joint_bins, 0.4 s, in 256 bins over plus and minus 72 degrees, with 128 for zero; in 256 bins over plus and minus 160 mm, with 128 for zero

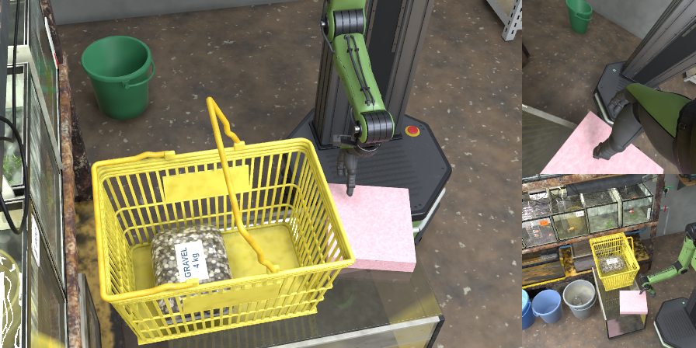R joints -2 1 82 -98 -170, 324 -205 545, 32 -12 -94, -93 12 -34, 78, tips 15 0 125, 21 93 125, 4 94 125, -12 94 122. Torso joints 639. Camera 1329 -681 1799, -64 16 -75, 21 98 3

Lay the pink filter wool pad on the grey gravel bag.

123 128 124 149 127 209 128 128 128 128 128 128 128 128 128 128 128 128 128
